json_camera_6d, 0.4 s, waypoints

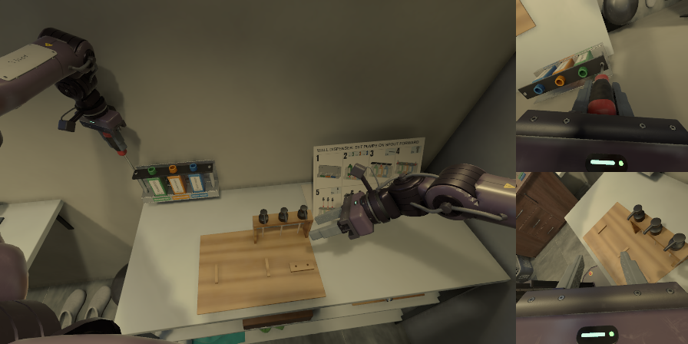R 144 131 562, -74 42 52, 40 -35 85, 56. L -429 -84 716, -1 62 78, -94 -27 20, 29. Base. Head 16 47. Camera 810, 0 -68 -73
{"right": {"position": [0.144, 0.131, 0.562], "rotation": [-0.537, -0.839, -0.092, 0.401, -0.350, 0.847], "gripper": 0.056}, "left": {"position": [-0.429, -0.084, 0.716], "rotation": [-0.336, 0.737, -0.586, -0.942, -0.268, 0.202], "gripper": 0.029}, "base": [0.000, 0.000, 0.000], "head": [0.280, 0.820]}

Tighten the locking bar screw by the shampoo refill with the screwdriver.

{"right": {"position": [0.144, 0.131, 0.563], "rotation": [-0.535, -0.840, -0.093, 0.402, -0.350, 0.846], "gripper": 0.056}, "left": {"position": [-0.429, -0.083, 0.718], "rotation": [-0.959, 0.218, -0.183, -0.284, -0.753, 0.593], "gripper": 0.000}, "base": [0.000, 0.000, 0.000], "head": [0.280, 0.820]}
